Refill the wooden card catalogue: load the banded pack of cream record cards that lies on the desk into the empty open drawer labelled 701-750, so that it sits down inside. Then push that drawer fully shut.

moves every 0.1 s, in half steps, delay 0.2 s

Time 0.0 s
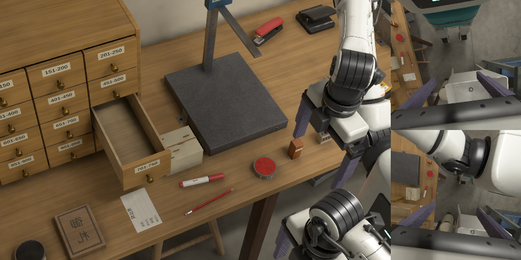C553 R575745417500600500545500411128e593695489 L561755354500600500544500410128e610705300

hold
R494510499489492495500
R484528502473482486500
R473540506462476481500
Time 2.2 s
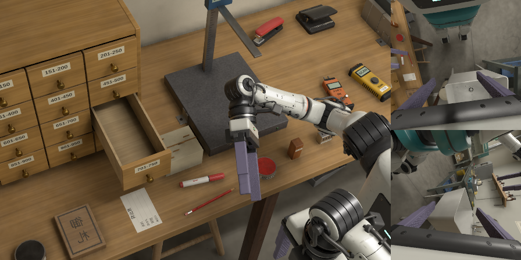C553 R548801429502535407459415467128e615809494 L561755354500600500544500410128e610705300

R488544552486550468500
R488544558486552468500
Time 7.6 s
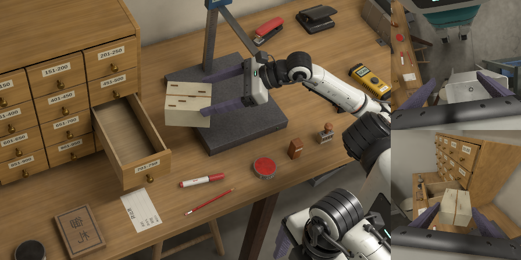C553 R519794504416554505507500600099e635799497 L561755354500600500544500410128e610705300

R440470472499534502500
R446484468499534502500
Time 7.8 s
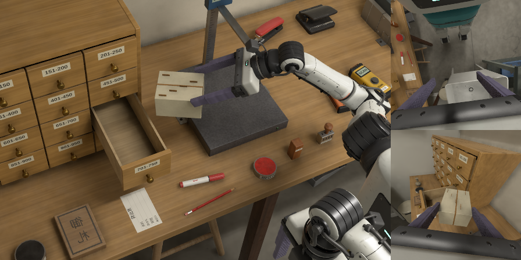C553 R512788503417555512515500599099e625795503 L561755354500600500544500410128e610705300

R453494467499532502500
R455502467497534501500
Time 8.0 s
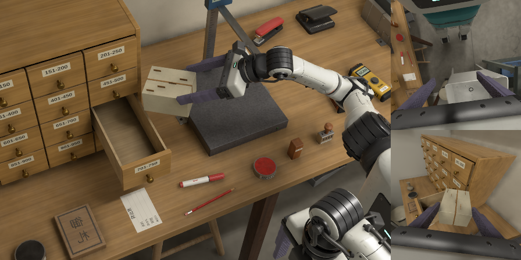C553 R505786500420555524529500596099e613790508 L561755354500600500544500410128e610705300

R458506466497534501500
R461508465499534502500
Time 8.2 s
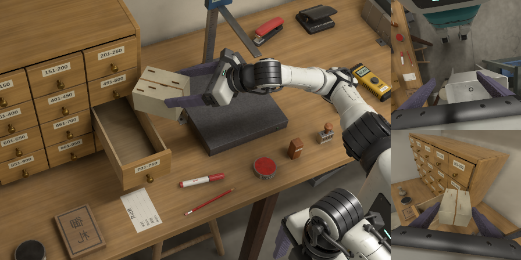C553 R500786497424556534541500591099e602785511 L561755354500600500544500410128e610705300

R463508464499534502500
R463508464499534502500
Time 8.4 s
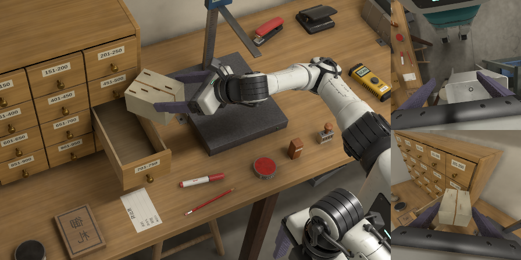C553 R495787493430557544553500585099e589776512 L561755354500600500544500410128e610705300

R463508464501534503500
R463508464501534503500
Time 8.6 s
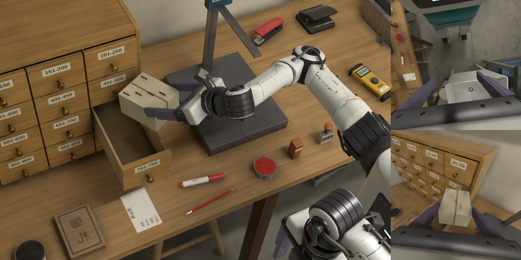C553 R491789489437557553564500577099e577764510 L561755354500600500544500410128e610705300

R463508464500534500500
R466506463500532500500
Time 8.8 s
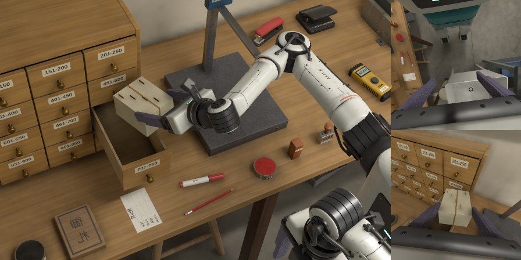C553 R487790486445557561574500567099e565747504 L561755354500600500544500410128e610705300

R471504466501528503500e431432409
R476504470501522503500e449452421
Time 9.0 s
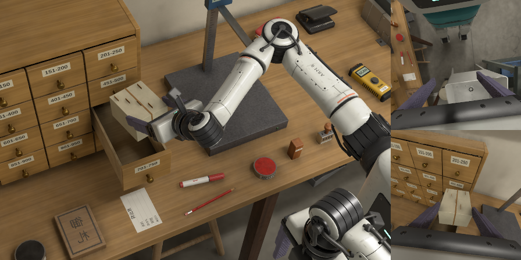C553 R483792482455558568583499556099e555736494 L561755354500600500544500410128e610705300

R487500484e475474457
R496496494501502503500
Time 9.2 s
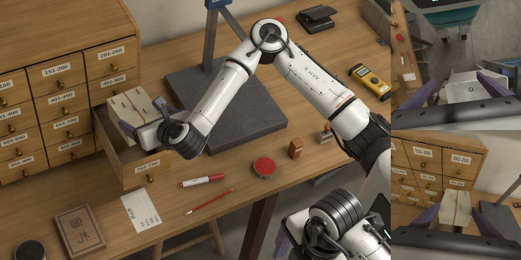C553 R480793479462558572588499547099e549730485 L561755354500600500544500410128e610705300

hold
R500496500504500502500
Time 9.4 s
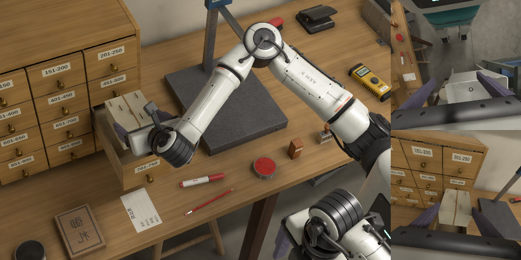C553 R479794477464558573590499545099e549729483 L561755354500600500544500410128e610705300

hold
hold
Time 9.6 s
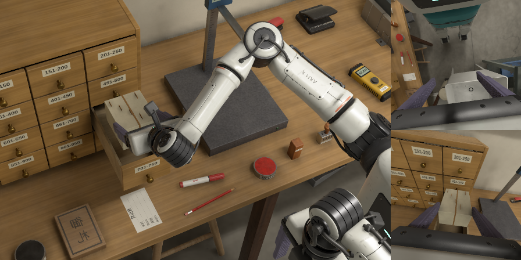C553 R479793477464558573590500544099e548729483 L561755354500600500544500410128e610705300

hold
hold
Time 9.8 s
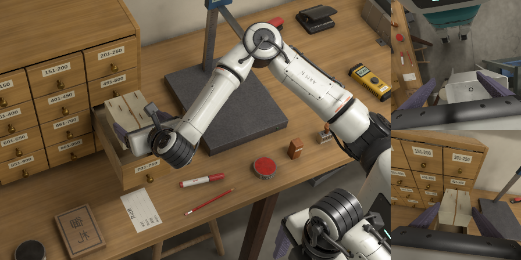C553 R479794477464558573590500544099e548729483 L561755354500600500544500410128e610705300

hold
R503494499
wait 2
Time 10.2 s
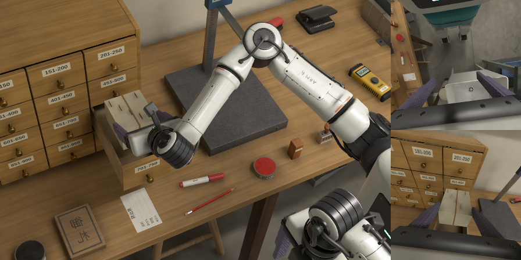C553 R479793477464558573590500544099e548729483 L561755354500600500544500410128e610705300

R500496500
hold
R499510502500500500500
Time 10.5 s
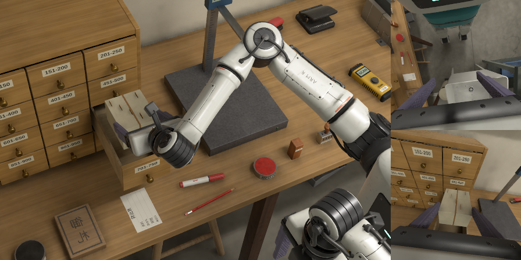C553 R479793477464558573590500544099e548729483 L561755354500600500544500410128e610705300

R498536504496500498500e498498495
R497556507493500497500e497502497
